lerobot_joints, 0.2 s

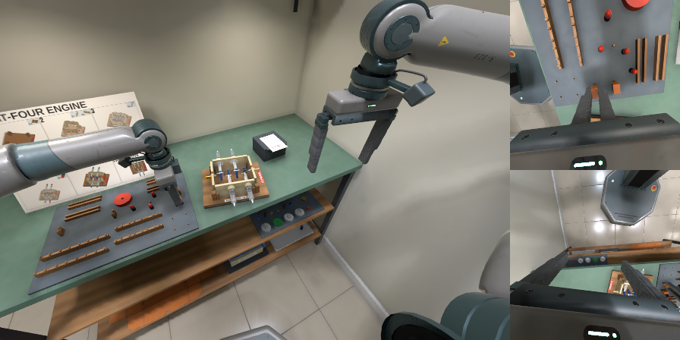R joints 119 60 -94 128 -65 97 -111, 431 -296 272, 0 0 -100, 0 100 0, 128. L joints 87 33 -94 101 86 -85 -10, 606 149 41, 0 0 -100, 98 22 0, 15. Torso joints 644. Base. Head -13 43. Camera 136 -20 574, 71 -17 -69, -23 -97 0
{"right_j1.pos": 119.3, "right_j2.pos": 60.3, "right_j3.pos": -94.2, "right_j4.pos": 128.4, "right_j5.pos": -65.4, "right_j6.pos": 97.5, "right_j7.pos": -110.7, "right_grip.pos": 100, "left_j1.pos": 86.6, "left_j2.pos": 33.3, "left_j3.pos": -93.9, "left_j4.pos": 100.9, "left_j5.pos": 86.0, "left_j6.pos": -84.8, "left_j7.pos": -9.6, "left_grip.pos": 12, "t1.pos": 644.1, "forward.pos": 0.0, "left.pos": 0.0, "turn_left.pos": 0.0, "pan.pos": -13.2, "tilt.pos": 43.0}

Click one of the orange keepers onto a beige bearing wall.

{"right_j1.pos": 119.4, "right_j2.pos": 60.3, "right_j3.pos": -94.2, "right_j4.pos": 128.4, "right_j5.pos": -65.3, "right_j6.pos": 97.5, "right_j7.pos": -110.8, "right_grip.pos": 100, "left_j1.pos": 87.9, "left_j2.pos": 31.8, "left_j3.pos": -93.1, "left_j4.pos": 99.7, "left_j5.pos": 87.5, "left_j6.pos": -86.1, "left_j7.pos": -3.5, "left_grip.pos": 0, "t1.pos": 643.7, "forward.pos": 0.0, "left.pos": 0.0, "turn_left.pos": 0.0, "pan.pos": -13.2, "tilt.pos": 43.0}
